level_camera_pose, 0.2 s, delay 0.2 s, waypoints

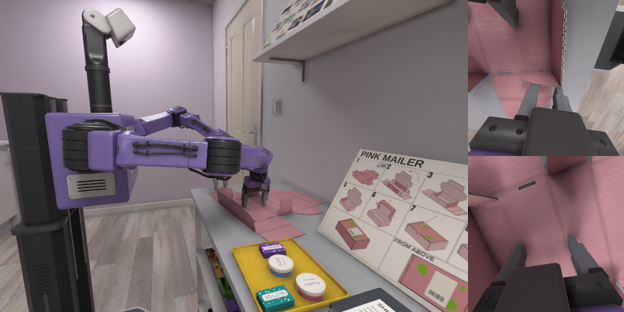R 81 344 876, -8 97 24, 95 0 33, 76. L -58 294 943, 0 100 0, -96 0 -26, 30. Base. Camera 362, 0 16 99, 100 0 0
R520586469492597524595500533076 L485574486500600500404500474030 B500500500

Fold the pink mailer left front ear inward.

R517581464491596525595500532076 L493567485500600499404500473030 B500500501
